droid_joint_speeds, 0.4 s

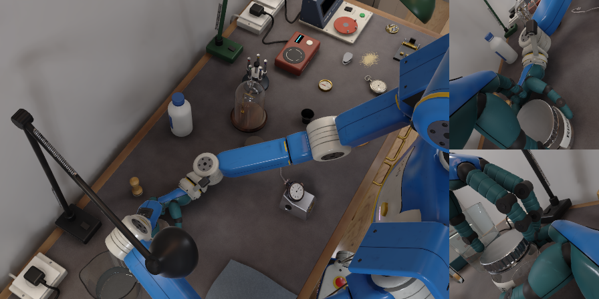R joints 37 -1 -23 44 100 -38 -16, 619 154 29, -22 92 -31, 97 23 0, 77, tips 15 3 125, 24 96 127, 6 94 125. L joints 46 43 -40 75 89 -67 -52, 621 155 87, 0 -1 -100, -25 97 -1, 86, tips 16 4 124, 24 -97 125, 6 -98 125. Torso joints 606. Camera 270 595 1309, 19 -50 -85, -94 -34 -1

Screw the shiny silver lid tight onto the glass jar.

[0.00, 0.00, 0.00, 0.00, 0.00, 0.00, 0.00, 0.00, 0.000, -0.026, -0.002, 0.000, 0.020, -0.005, 0.000, 0.014, 0.000, 0.02, 0.01, 0.01, 0.02, 0.00, -0.02, 0.02, 0.10, 0.000, 0.000, 0.000, 0.000, 0.000, 0.000, 0.000, 0.000, 0.000, 0.000]
